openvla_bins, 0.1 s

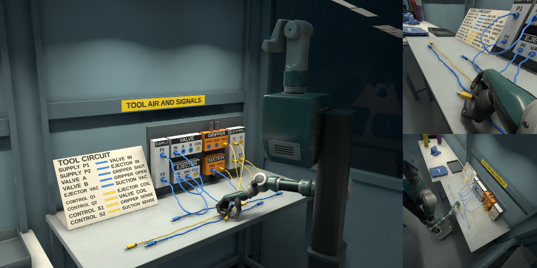R 107 367 1425, -31 93 -21, -93 -25 28, 15, tips 18 26 107, 17 68 108, 7 44 74, -10 40 66, -22 39 59. Base. Camera 661, 1 -98 -21

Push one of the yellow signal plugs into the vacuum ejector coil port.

128 131 129 128 128 128 40 128 128 128 128 128 128 128 128 128 128 128 128 128 128 128 128 128 128
